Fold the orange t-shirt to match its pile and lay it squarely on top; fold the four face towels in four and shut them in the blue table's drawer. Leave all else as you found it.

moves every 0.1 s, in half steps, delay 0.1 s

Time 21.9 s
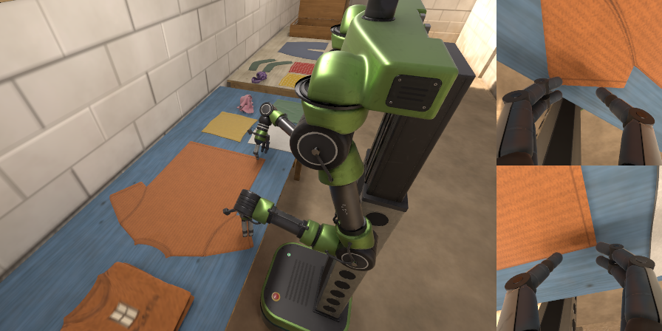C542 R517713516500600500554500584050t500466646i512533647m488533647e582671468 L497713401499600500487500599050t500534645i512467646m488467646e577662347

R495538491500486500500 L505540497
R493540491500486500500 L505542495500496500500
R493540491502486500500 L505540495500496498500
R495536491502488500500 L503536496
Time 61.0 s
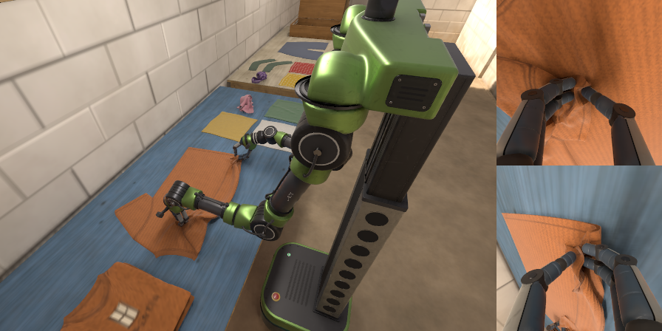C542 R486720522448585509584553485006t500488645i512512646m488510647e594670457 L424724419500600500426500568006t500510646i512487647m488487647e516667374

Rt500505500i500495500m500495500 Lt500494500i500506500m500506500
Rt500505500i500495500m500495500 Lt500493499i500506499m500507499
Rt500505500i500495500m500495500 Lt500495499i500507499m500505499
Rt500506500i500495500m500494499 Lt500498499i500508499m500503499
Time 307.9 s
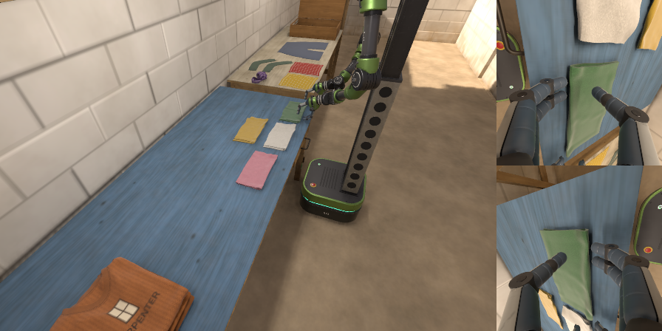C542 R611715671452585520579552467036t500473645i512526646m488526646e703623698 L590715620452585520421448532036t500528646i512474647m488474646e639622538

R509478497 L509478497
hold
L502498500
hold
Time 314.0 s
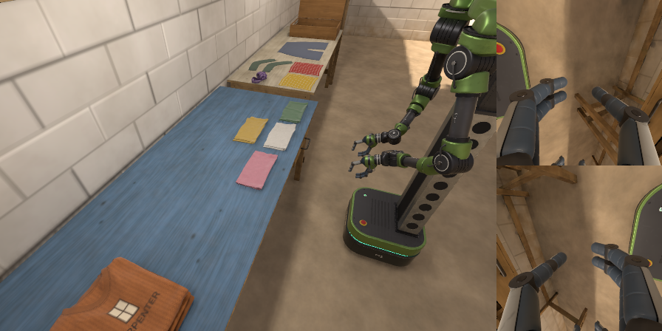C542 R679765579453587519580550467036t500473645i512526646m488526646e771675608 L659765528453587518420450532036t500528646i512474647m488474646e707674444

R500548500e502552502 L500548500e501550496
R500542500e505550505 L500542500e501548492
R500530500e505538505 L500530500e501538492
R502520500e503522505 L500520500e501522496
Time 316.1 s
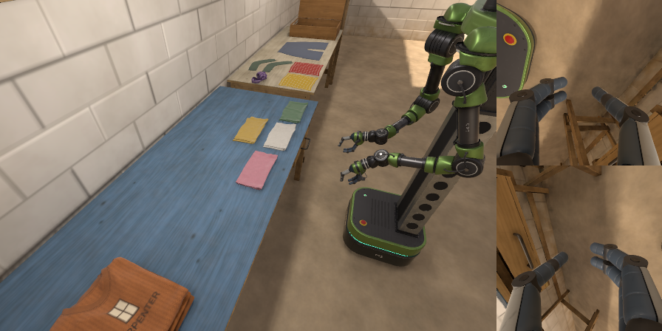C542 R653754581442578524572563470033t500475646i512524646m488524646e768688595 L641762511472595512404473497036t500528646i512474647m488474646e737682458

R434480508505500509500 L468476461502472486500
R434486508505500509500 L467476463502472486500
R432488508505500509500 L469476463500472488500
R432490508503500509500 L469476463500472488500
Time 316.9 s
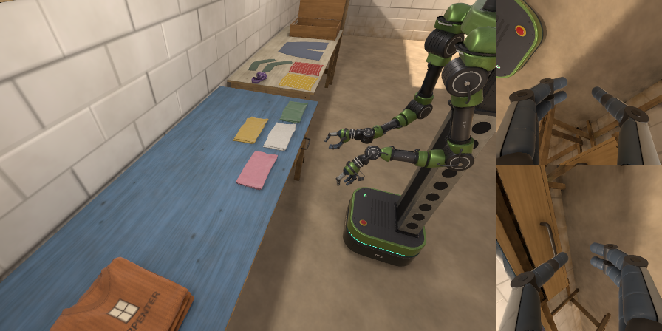C542 R629748585435570527565571473033t500475645i512524646m488524646e753691587 L630753497484599507408488463036t500528646i512474647m488474646e734686471

R429494511503500509500 L475478466500472490500
R432496510503500509500 L475478466500472490500
R429498511503500509500 L479478466499472492500
R434500510503500507500 L481480469499472492500
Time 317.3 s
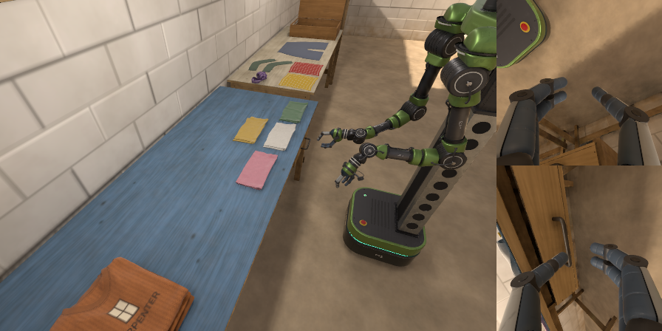C542 R617747587431566529561575475033t500475645i512524646m488524646e742692584 L626749491489599505415493448036t500528646i512474647m488474646e729688475

R454500509 L487486478
R477500504
hold
hold
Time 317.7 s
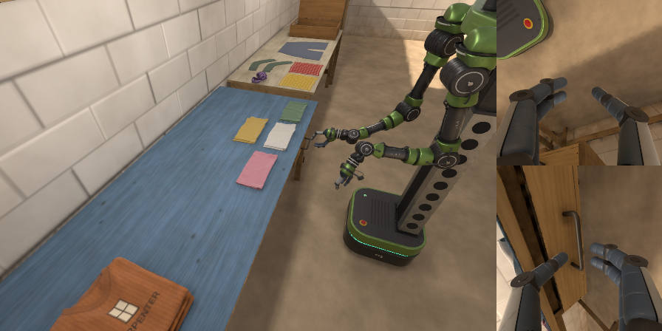C542 R609747588430565530560576475033t500475645i512524646m488524646e736691583 L624747488492600504420496440036t500528646i512474647m488474646e726688477

hold
R489512504 L500502500500498500500
R476524508500500502500
R466532513
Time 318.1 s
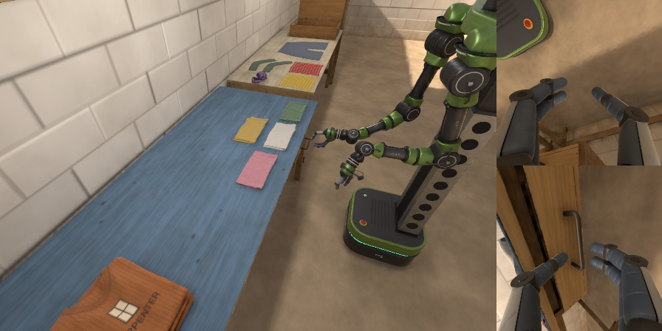C542 R608748588430565530560576475033t500475645i512524646m488524646e734691582 L624746488492600504421496439036t500528646i512474647m488474646e726689477

R466534513
R466534513
R468532511
R476522508
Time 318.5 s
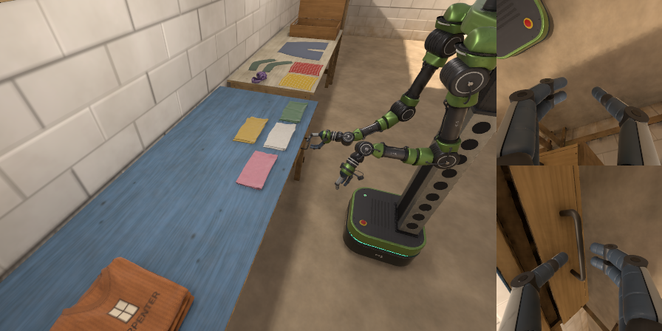C542 R602754590429564529559577475033t500475645i512524646m488524646e725689581 L624747488492600504421496439036t500528646i512474647m488474646e726689477

hold
R498504502
L502502498
hold
Rt500503500i500496500m500497500
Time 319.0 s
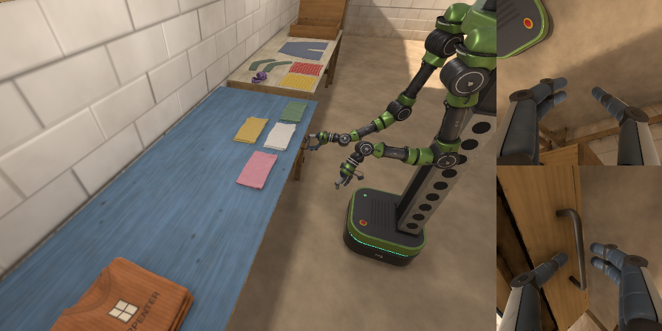C542 R599755591429564529559577475033t500475645i512524646m488524646e722689581 L624747487492600504421496439036t500528646i512474647m488474646e726688477

Rt500504500i500495500m500496500
Rt500504500
Rt500504500i500495500m500496500
Rt500504500i500495500m500496500
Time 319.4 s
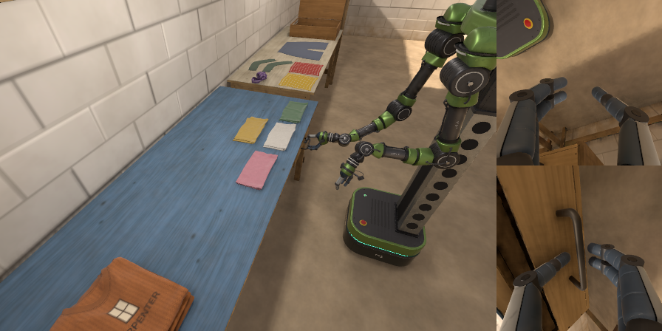C542 R599755591429564529559577475024t500479645i512519646m488520646e722689581 L624747487492600504421496439036t500528646i512474647m488474646e726688477

Rt500504500i500495500m500496500
Rt500504500i500495500m500496500
Rt500504500i500495500m500496500
Rt500504500i500495500m500496500
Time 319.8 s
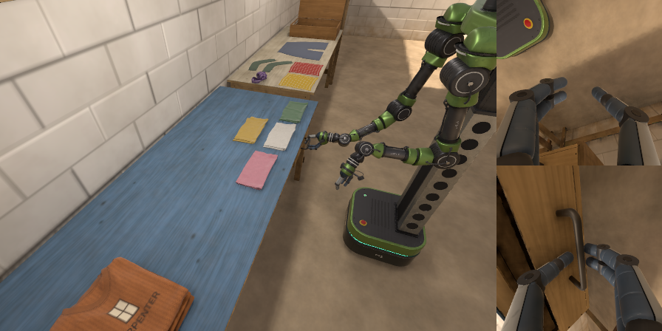C542 R599755591429564529559577475013t500484645i512514647m488516646e722689581 L624747487492600504421496439036t500528646i512474647m488474646e726688477

Rt500504500i500495500m500496500
Rt500504500i500495500m500496500
Rt500504500i500495500m500496500
Rt500504500i500495500m500496500
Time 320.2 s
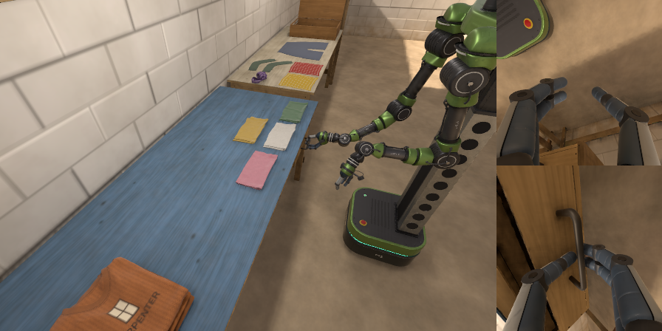C542 R599755591429564529559577475004t500489645i512508647m488511646e722689581 L624747487492600504421496439036t500528646i512474647m488474646e726688477

Rt500504500m500496500
Rt500504500i500500499m500496500
Rt500504500i500500499m500496500
Rt500503498i500495498m500498499
Rt500511494i500487495m500491496
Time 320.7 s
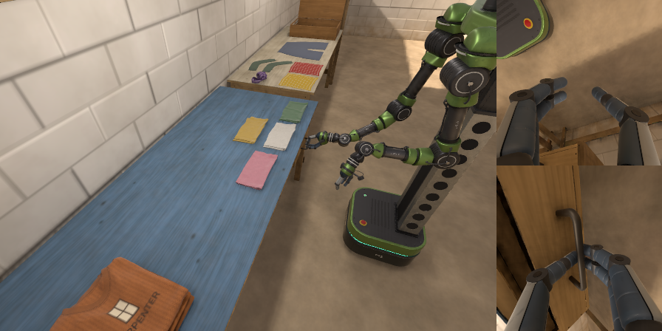C542 R599756591429564529559577475000t500494645i512507646m488507647e722689581 L624747487492600504421496439036t500528646i512474647m488474646e726688477

Rt500518489i500481491m500485492
Rt500519488i500481491m500484492
R504500499t500519489
R513498494
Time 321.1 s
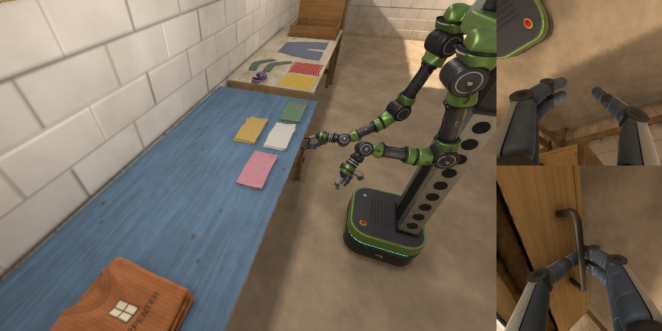C542 R599756591429564529559577475000t500497643i512502646m488503645e722689581 L624747487492600503421496439036t500528646i512474647m488474646e726689477

R524498492t500517490
R530498489
R534498487
R541500484
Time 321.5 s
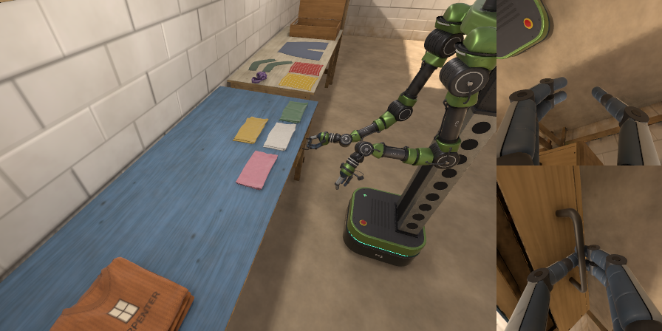C542 R602756590429564529559577475000t500497643i512502646m488503645e725690581 L624747487492600504421496439036t500528646i512474647m488474646e726689477

R550500479
R558500477
R561498475i500484491
R561498475
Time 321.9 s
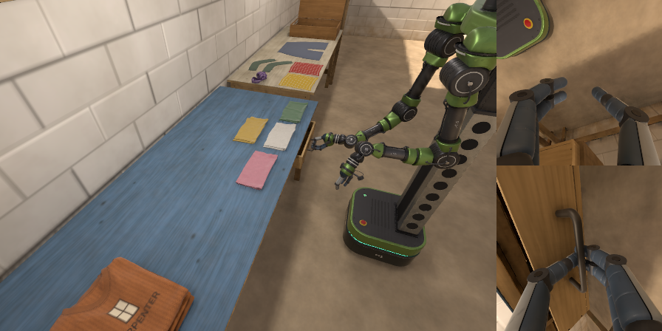C542 R610756587429564530559577475000t500497643i512502646m488503645e733691582 L624747487492600504421496439036t500528646i512474647m488474646e726688477

R558498477
R558500477
R558500477
R561500475
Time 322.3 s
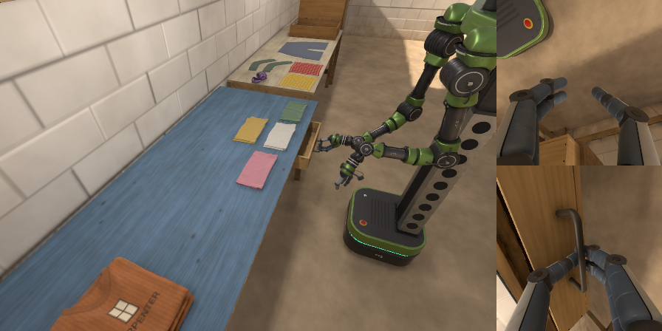C542 R620756583429564530559577475000t500497643i512502645m488503645e741692584 L624747487492600504421496439036t500528646i512474647m488474646e726688477

R560500477
R560500477
R558500477t500516491
R560500477
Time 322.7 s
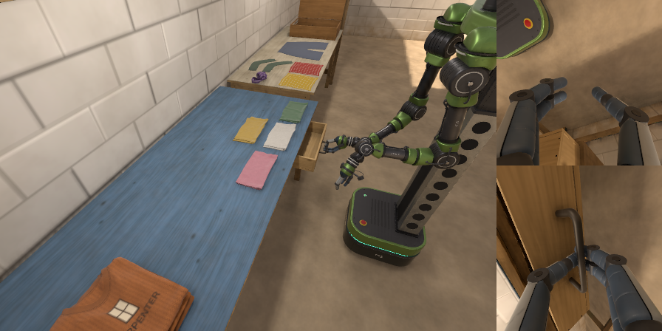C542 R629756579429564530559577475000t500497643i512502645m488503645e748691586 L624747487492600504421496439036t500528646i512474647m488474646e726688477

R560500477
R561500475
R558500477
R558500477
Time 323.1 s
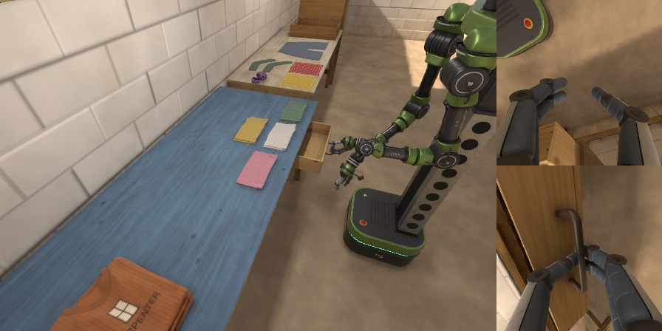C542 R638756575429564530559577475000t500497643i512502645m488503645e754691590 L624747487492600504421496439036t500528646i512474647m488474646e726688477

R556500478
R543500484
hold
hold
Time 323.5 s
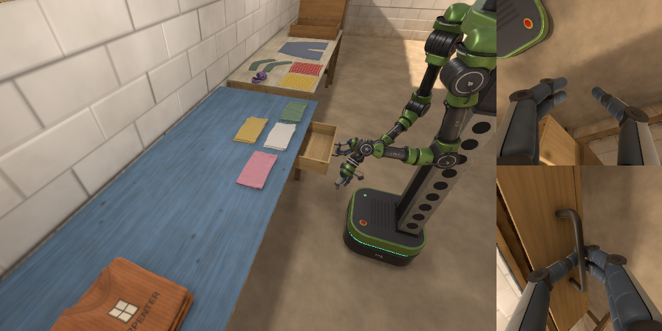C542 R645756572429564529559577475000t500497643i512502645m488503645e757690593 L624747487492600504421496439036t500528646i512474647m488474646e726688477

hold
hold
R519500493
R532500487
R543500482
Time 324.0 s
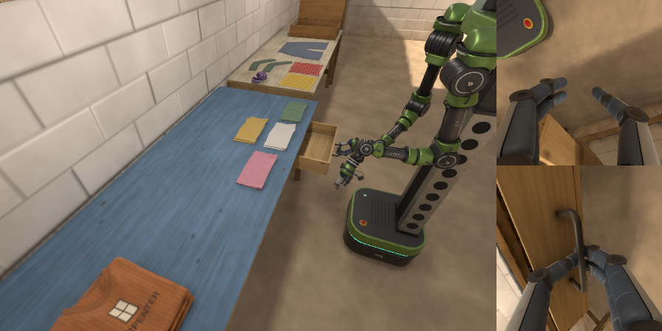C542 R646756572429564530559577475000t500497643i512502645m488503645e757690594 L624747487492600504421496439036t500528646i512474647m488474646e726688477

R545500483
R545500483
R545500483
R545500483
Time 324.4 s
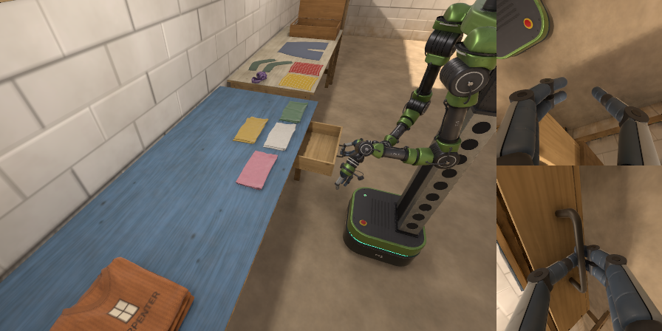C542 R653756569429564529559577475000t500497643i512502645m488503645e758690597 L624747487492600504421496439036t500528646i512474647m488474646e726688477

R543500482
R532500489
hold
R509500497
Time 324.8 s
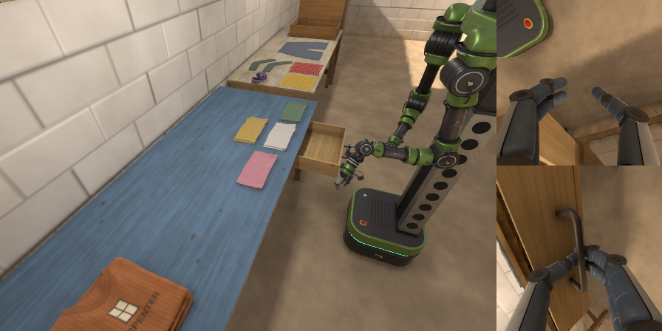C542 R659756567429564530559577475000t500497643i512502645m488503645e758689600 L624747487492600504421496439036t500528646i512474647m488474646e726688477

hold
hold
R517500495
R528500488
R537500486
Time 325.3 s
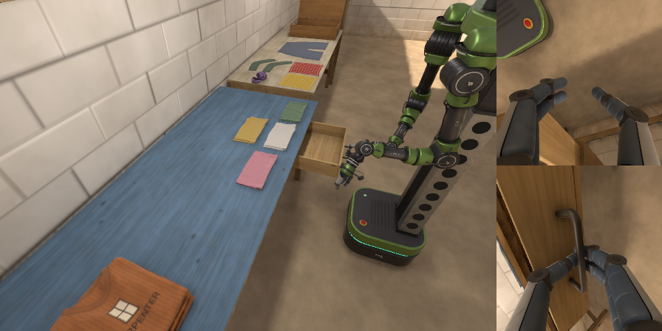C542 R660756566429564530559577475000t500497643i512502645m488502645e758689601 L624747487492600504421496439036t500528646i512474647m488474646e726688477

R539500484
R541500484
R539500484
R528500488
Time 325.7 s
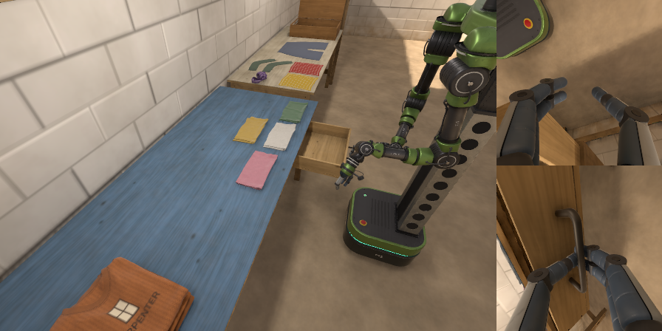C542 R666756564429564530559577475000t500497643i512502645m488503645e757689604 L624747487492600504421496439036t500528646i512474647m488474646e726688477

R517500495
hold
hold
hold
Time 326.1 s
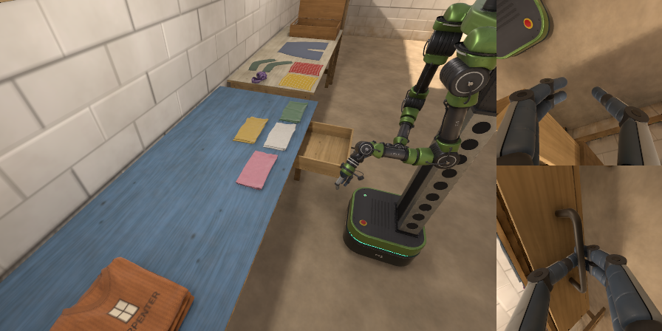C542 R668756563429564529559577475000t500497643i512502645m488503645e756689604 L624747487492600504421496439036t500528646i512474647m488474646e726688477

Rt500509496i500492496m500493497
R506498499t500501500i500499500m500499500
R507498497t500497500i500504500m500503500
R509496497t500487501i500513500m500512501
R519486493t500478501i500519500m500521501
R532474487t500476501i500521500m500522500
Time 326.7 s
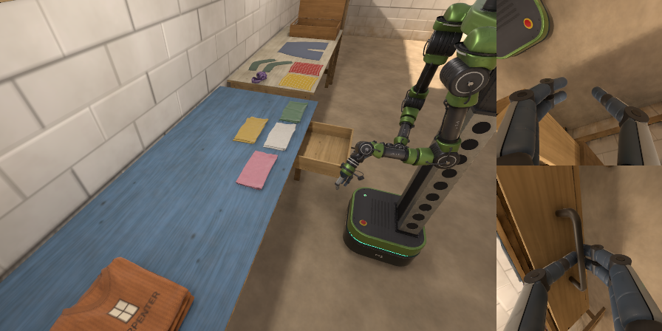C542 R670755562429564530559577475012t500485644i512513646m488513646e756688605 L624747487492600504421496439036t500528646i512474647m488474646e726688477

R541466484t500488501i500514501m500514501
R541462486498500498500i500507500m500505500
R530454505491504491500
R517446523484510483500
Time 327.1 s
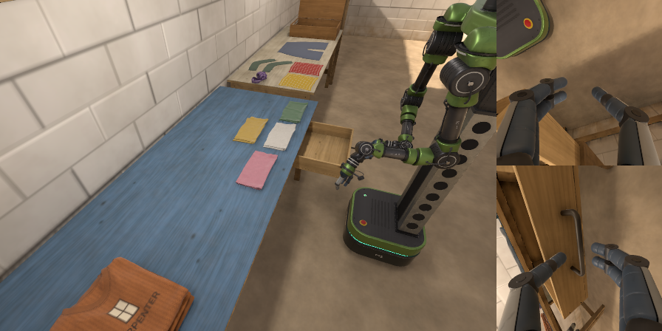C542 R676748560430566529560576474037t500472645i512526646m488526646e755687611 L624747487492600504421496439036t500528646i512474647m488474646e726688477

R506438537477514476500
R503436543476514474500
R501434545476514474500
R499438546476514474500
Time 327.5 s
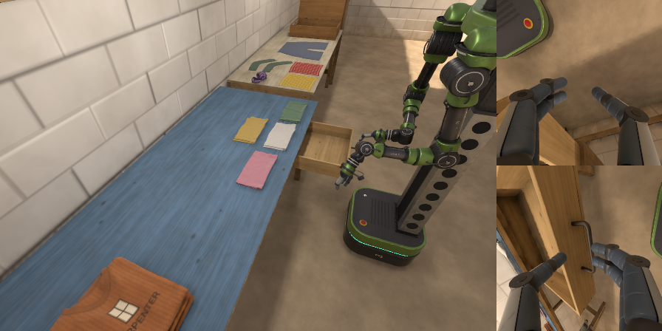C542 R678737567443579524568561459037t500472645i512526646m488526646e765683618 L624747487492600504421496439036t500528646i512474647m488474646e726688477

R488450553477518476500
R476464561477522478500
R467474568479526478500
R465476569479528478500
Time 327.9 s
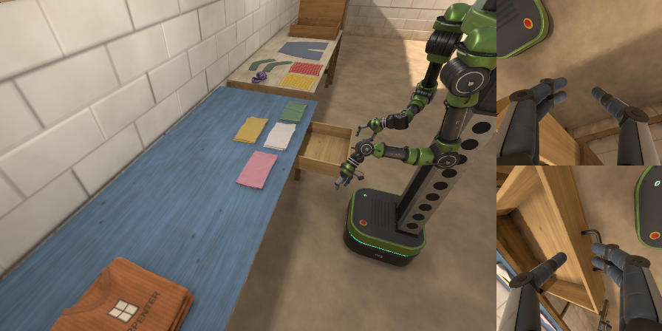C542 R675730577459589518570544443037t500472645i512526646m488526646e777682611 L624747487492600504421496439036t500528646i512474647m488474646e726688477

R465478569481528479500
R463478569481528479500
R463478569481526479500
R465480567481524481500
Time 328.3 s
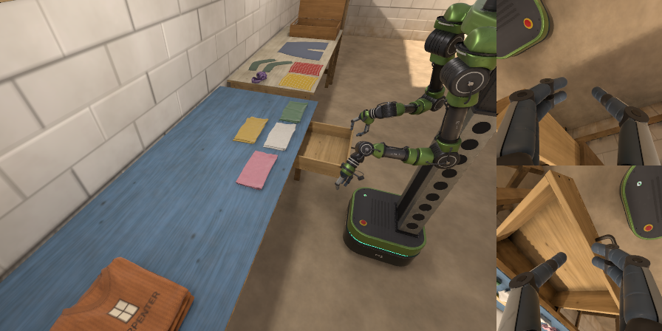C542 R669726589474596512564527428037t500472645i512526646m488526646e777685594 L624747487492600504421496439036t500528646i512474647m488474646e726688477

R476486547486518486500
R490494525
hold
hold
